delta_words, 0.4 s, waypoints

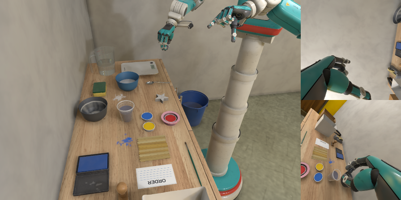R 58 319 762, -12 97 -20, -54 -24 -81, 9, tips 11 23 80, 15 41 81, 4 42 82, -7 27 43, -14 26 39. L 191 186 546, -41 65 -64, 89 45 -12, 47, tips 10 8 81, 10 -69 82, 4 -28 50, -7 -27 44, -14 -25 40. Camera 618, 0 60 80, 100 1 0

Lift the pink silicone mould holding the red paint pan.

R right 30 up 8 near 38 tipnear 11 ccw 3 tipleft 7 open 10t499493502i500504501m500503501r499500500l500500500 L left 17 up 36 near 1 tipnear 26 cw 24 tipleft 4 close 1t500500500i500500500m500500500r500500500l501500501
